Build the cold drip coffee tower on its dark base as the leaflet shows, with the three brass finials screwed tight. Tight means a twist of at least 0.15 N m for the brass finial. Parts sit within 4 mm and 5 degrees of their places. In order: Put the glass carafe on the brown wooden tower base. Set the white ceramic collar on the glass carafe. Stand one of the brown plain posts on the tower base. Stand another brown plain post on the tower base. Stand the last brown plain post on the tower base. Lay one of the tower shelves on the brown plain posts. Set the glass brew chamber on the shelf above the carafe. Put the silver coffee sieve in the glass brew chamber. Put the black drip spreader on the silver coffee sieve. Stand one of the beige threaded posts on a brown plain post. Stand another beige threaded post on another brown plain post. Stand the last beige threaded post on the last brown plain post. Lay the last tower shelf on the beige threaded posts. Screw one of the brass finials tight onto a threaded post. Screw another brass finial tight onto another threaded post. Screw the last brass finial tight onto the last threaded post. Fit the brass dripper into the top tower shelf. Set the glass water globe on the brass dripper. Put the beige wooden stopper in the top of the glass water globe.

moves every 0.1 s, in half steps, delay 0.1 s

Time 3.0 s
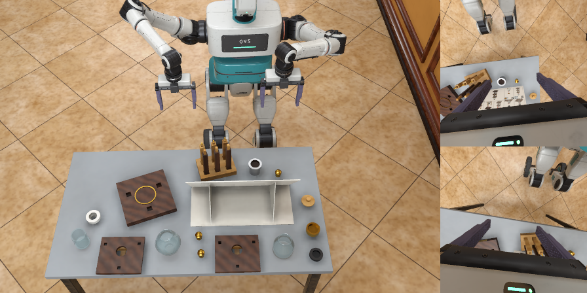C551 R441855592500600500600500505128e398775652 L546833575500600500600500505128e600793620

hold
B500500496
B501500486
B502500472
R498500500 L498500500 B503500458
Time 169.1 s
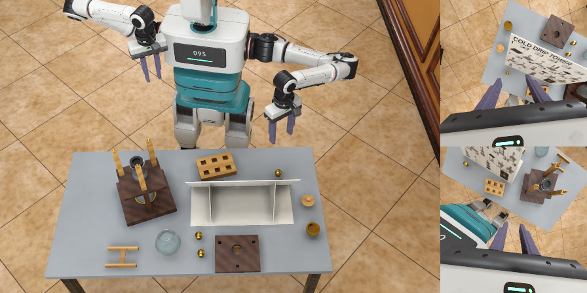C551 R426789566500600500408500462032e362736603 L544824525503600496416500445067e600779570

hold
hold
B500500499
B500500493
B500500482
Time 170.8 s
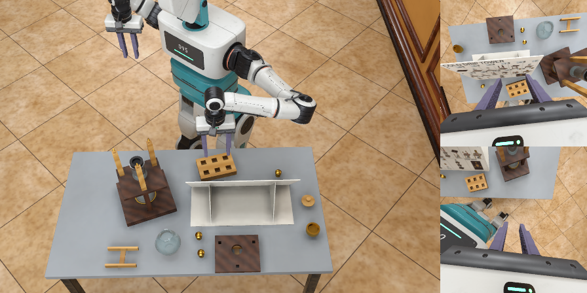C551 R401789600500600500401500512032e363736663 L482824505501600495400500494067e553778516

B500500446
B500500455
R500500498 L500500498 B500500465
R502500498 B500500475
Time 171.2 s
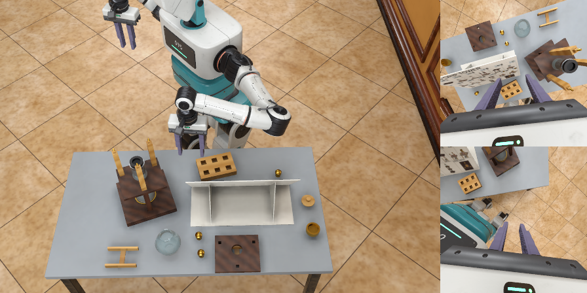C551 R397789613500600500404500529032e371736682 L460824506500600495401501511067e532778505

L502500498 B500500487
R500500498 L504500498
hold
hold
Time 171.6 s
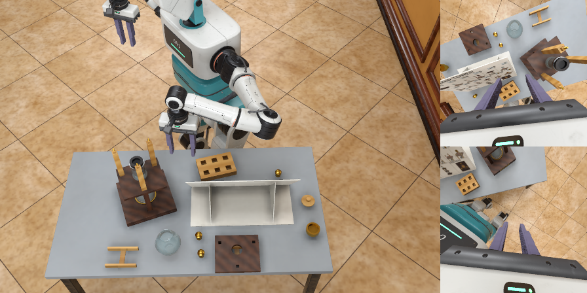C551 R396789617500600500406500534032e373736687 L455824507500600495401500516067e527779502

hold
hold
L501488492500500500520
L502478482
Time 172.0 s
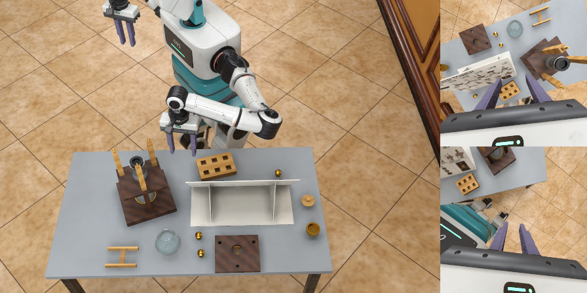C551 R396789617500600500406500534032e373736687 L455823506499600495401500516067e527778502

L499494462500498500500
L501522442502496500500
L502548426502494500500
L501562420500494500500
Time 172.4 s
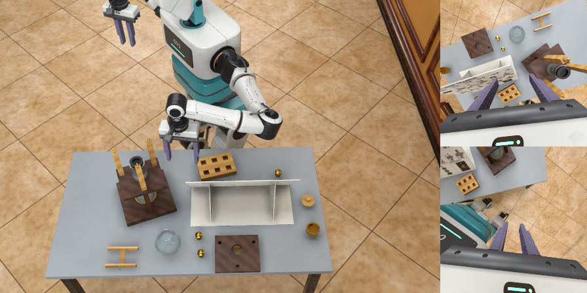C551 R396789617500600500406500534032e373736687 L455826494499600496401500513087e527780502

L505570422500496500500
L509574424500496500500
L514578427500494500500
L522578432500494500500
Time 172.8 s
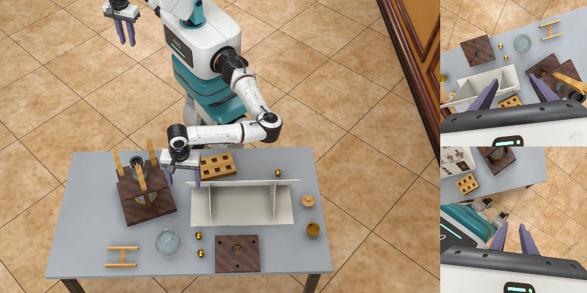C551 R396789617500600500406500534032e373736687 L457841480500600498401501510087e528783502

L532578437500494502500
L541580441498494502500
L551578446498494500500
L556576453500494500500
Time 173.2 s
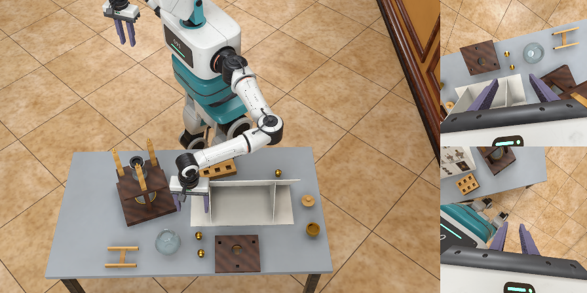C551 R396789617500600500406500534032e373736687 L465858466500600498400500505087e530786503

L560576457
L566576462500496502500
L565576466500494500500
L563576469500494500500
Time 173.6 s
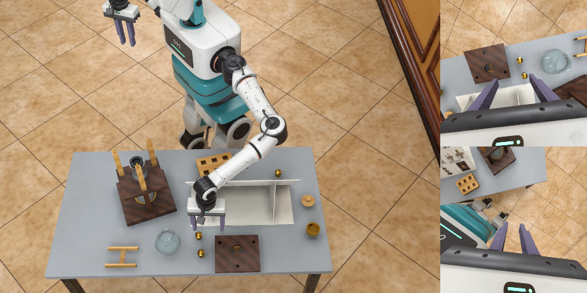C551 R396789617500600500406500534032e373736687 L480878456500600500400500501087e534790505

L553574472500494500500
L542568478
L525554488500498500500e488506495
L512536495e490502497
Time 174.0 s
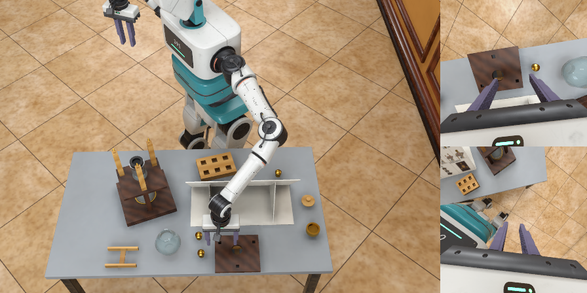C551 R396789617500600500406500534032e373736687 L490892452500600501400500498087e533792504

L502516496e492502497
L502506500
hold
hold
L498512500
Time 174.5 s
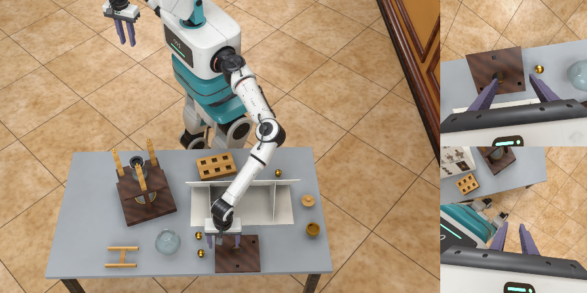C551 R396789617500600500406500534032e373736687 L491895451500600500400500498087e531793504

L498526500
L500540500500498500500
L500544500
L500536500
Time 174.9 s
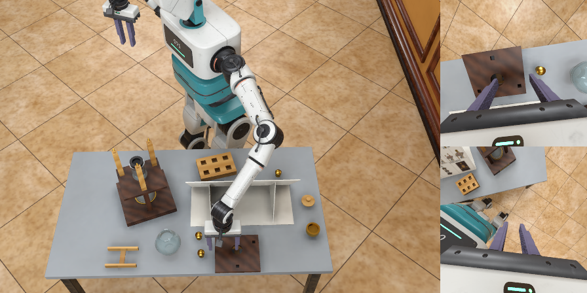C551 R396789617500600500406500534032e373736687 L490902451500600500400500497087e527795503

L500524500
L500512500
hold
L500500500
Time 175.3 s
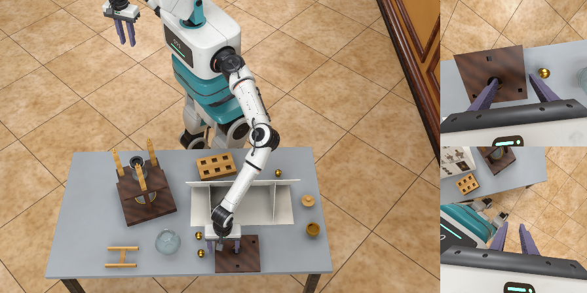C551 R396789617500600500406500534032e373736687 L490906451500600500400500497087e526797502

L500500500500500502460
L500500500500500500460
L500500500500500500460
L500500500500500500460
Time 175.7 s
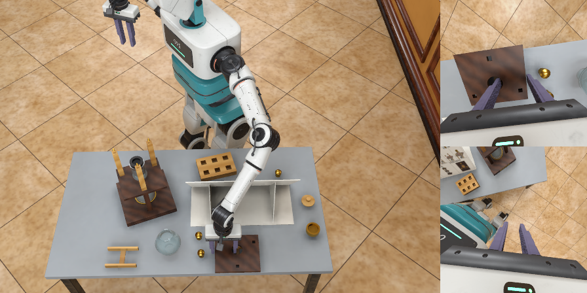C551 R396789617500600500406500534032e373736687 L490906451500600500400500497067e526797502

L500500500500500500490
L500500500500500500490
L500500500500500500490
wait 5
L500480500
L498456500
L496426502500498500500
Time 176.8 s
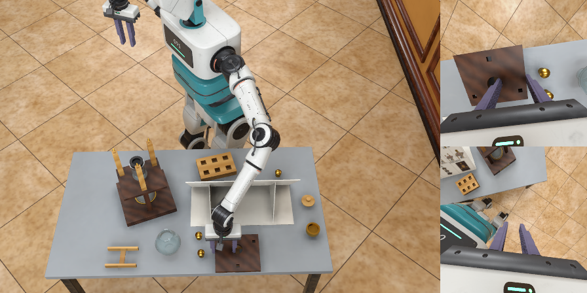C551 R396789617500600500406500534032e373736687 L490905451500600500400500497067e527796502

L494404503500496500500
L491396507500494500500
L487396511502494500500
L481396512502494500500
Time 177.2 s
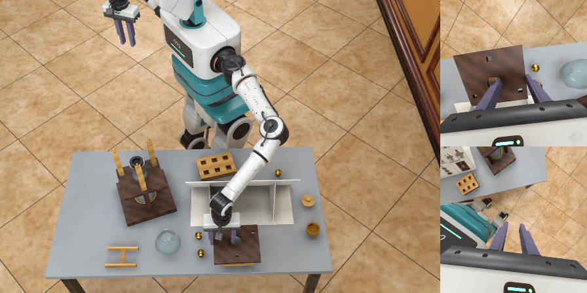C551 R396789617500600500406500534032e373736687 L489882452499600500400499493067e536789506

L475398514500494498500
L470402517500494498500
L466408521502494500500
L460412525502494500500
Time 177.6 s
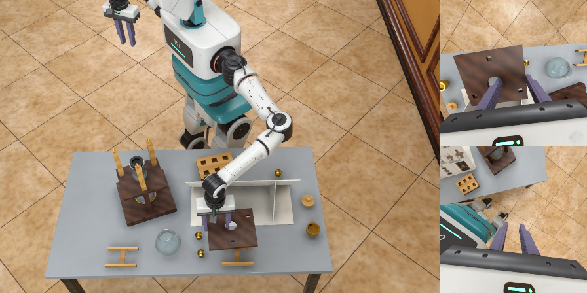C551 R396789617500600500406500534032e373736687 L483860456500600500401500488067e538787507

L453414530
L445416533500496498500
Re502500500 L439420537500494498500e463478485
L434424538500494500500
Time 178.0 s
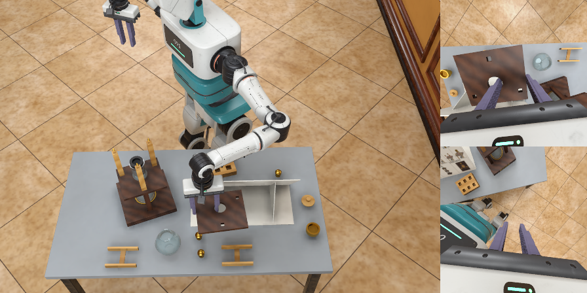C551 R396789617500600500406500534032e373736687 L472841462500600500401500484067e532784504

L432428540500494500500
L428438546502494500500
L422444547502494500500
L419450549500496500500
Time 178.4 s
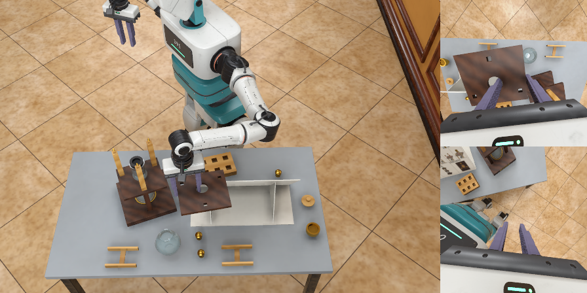C551 R396789617500600500406500534032e373736687 L458827470500600500402500480067e524780501

L417454551500496500500
L415458553500494500500
L415462553500494500500e426466500
L413466555500494500500e429454508
